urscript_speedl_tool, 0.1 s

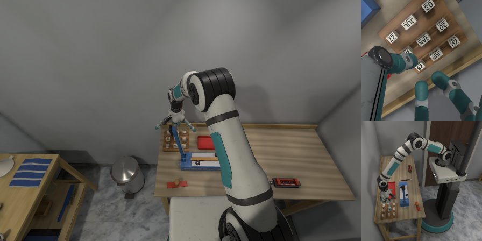R -28 815 608, -3 100 -2, 7 2 100, 27, tips 0 -22 146, 112 -36 129, 13 17 146, -13 17 146, -112 -36 129. Base. Camera 1003, 0 78 62, 100 0 0

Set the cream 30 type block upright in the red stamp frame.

speedl(in_tool([0.121, -0.002, 0.104, -0.08, -0.07, -0.17]), a=5)
rq_move(208)
set_thumb([0.000, 0.000, 0.000])
set_index([0.000, 0.000, 0.000])
set_middle([0.000, 0.000, 0.000])
set_ring([0.000, 0.000, 0.000])
set_little([0.000, 0.000, 0.000])
set_base([0.000, 0.000, 0.00])
